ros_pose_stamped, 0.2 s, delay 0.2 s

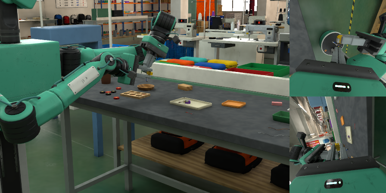R 469 333 202, 16 95 -27, -4 -26 -96, 16. L 433 358 210, -8 -50 -86, -15 -85 50, 1. Camera 1403 -721 458, -65 72 -24, 74 67 -1
right_pose: {position: {x: 0.4686, y: 0.3333, z: 0.2022}, orientation: {x: -0.793, y: 0.066, z: -0.051, w: 0.603}}
right_gripper: {position: 0.0163}
left_pose: {position: {x: 0.4326, y: 0.3579, z: 0.2099}, orientation: {x: 0.962, y: -0.084, z: -0.019, w: 0.260}}
left_gripper: {position: 0.0013}

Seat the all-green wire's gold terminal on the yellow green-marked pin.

right_pose: {position: {x: 0.4684, y: 0.3333, z: 0.2024}, orientation: {x: -0.793, y: 0.066, z: -0.051, w: 0.603}}
right_gripper: {position: 0.0003}
left_pose: {position: {x: 0.4403, y: 0.3566, z: 0.2098}, orientation: {x: 0.962, y: -0.084, z: -0.019, w: 0.260}}
left_gripper: {position: 0.0000}
